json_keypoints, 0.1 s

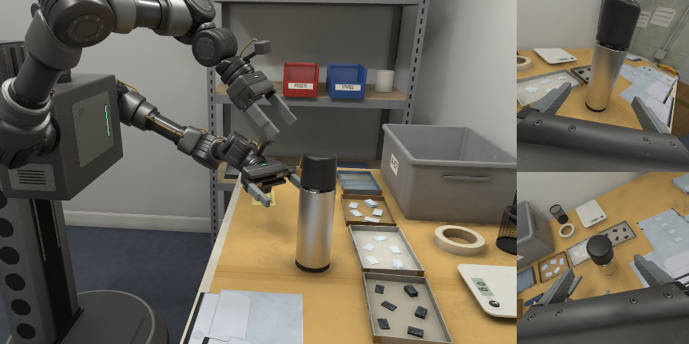R 654 -252 1068, 68 -21 -70, -28 -96 1, 108. L 671 -185 881, 60 -77 -21, -79 -62 0, 110. Camera 671 -1084 1275, -7 93 -35, 100 8 2
{"right": {"points": [572.6, -227.6, 1152.6, 672.4, -191.0, 1067.9, 636.3, -313.6, 1068.8]}, "left": {"points": [598.9, -92.7, 905.8, 620.3, -225.2, 881.1, 722.6, -144.9, 880.9]}}

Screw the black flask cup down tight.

{"right": {"points": [572.9, -228.1, 1152.2, 672.7, -191.6, 1067.4, 636.3, -314.1, 1068.2]}, "left": {"points": [595.5, -87.5, 908.6, 616.4, -220.1, 884.0, 718.9, -140.2, 883.6]}}
